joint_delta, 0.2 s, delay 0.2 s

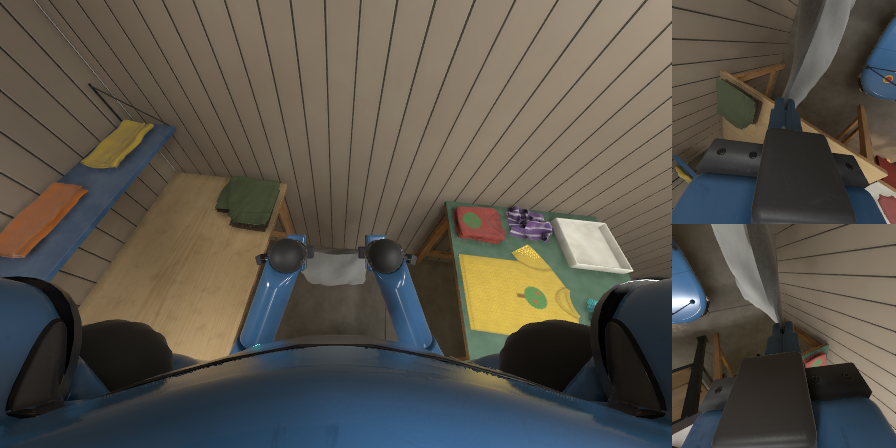R joints -26 -11 138 -13 -101 -69, 404 -108 321, 47 0 -88, 88 0 47, 4. L joints -26 -11 138 -12 -101 -69, 405 107 320, 47 0 -88, -88 0 -47, 3. Torso joints 837. Base. Head 0 58. Camera 99 0 968, 53 0 -85, 0 -100 0

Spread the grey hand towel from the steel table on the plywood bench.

R501503501501495498497 L500503502500494499498 T474 B500500500
